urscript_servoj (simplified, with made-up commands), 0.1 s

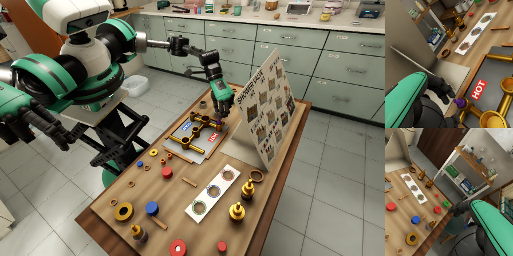R joints 58 137 -24 119 130 -64 5, 351 -411 360, 0 0 -100, 100 0 0, 96, tips 15 -12 123, 23 106 124, 6 106 125, -10 40 66, -21 39 60. L joints 81 35 -67 90 71 -62 6, 599 48 104, 2 -2 -100, -70 71 -3, 27, tips 15 -27 124, 24 -71 127, 7 -67 126, -10 -40 66, -22 -39 59. Torso joints 202. Base. Camera 737 -545 604, -30 66 -69, 94 34 -8
right: servoj([1.0127, 2.3937, -0.4220, 2.0850, 2.2716, -1.1110, 0.0818])
right: rq_move(0)
right: set_thumb([0.015, -0.012, 0.123])
right: set_index([0.023, 0.106, 0.124])
right: set_middle([0.006, 0.106, 0.125])
right: set_ring([-0.010, 0.040, 0.066])
right: set_little([-0.021, 0.039, 0.060])
left: servoj([1.4062, 0.6176, -1.1725, 1.5759, 1.2327, -1.0884, 0.0967])
left: rq_move(183)
left: set_thumb([0.015, -0.027, 0.124])
left: set_index([0.024, -0.071, 0.127])
left: set_middle([0.007, -0.067, 0.126])
left: set_ring([-0.010, -0.040, 0.066])
left: set_little([-0.022, -0.039, 0.059])
set_torso([0.202])
set_base([0.000, 0.000, 0.0000])

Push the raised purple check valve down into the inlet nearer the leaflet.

right: servoj([1.0089, 2.3925, -0.4217, 2.0849, 2.2699, -1.1090, 0.0829])
right: set_middle([0.005, 0.106, 0.125])
left: servoj([1.4068, 0.6159, -1.1734, 1.5720, 1.2333, -1.0890, 0.0947])
left: rq_move(189)
left: set_thumb([0.015, -0.026, 0.125])
left: set_index([0.023, -0.067, 0.126])
left: set_little([-0.021, -0.039, 0.059])
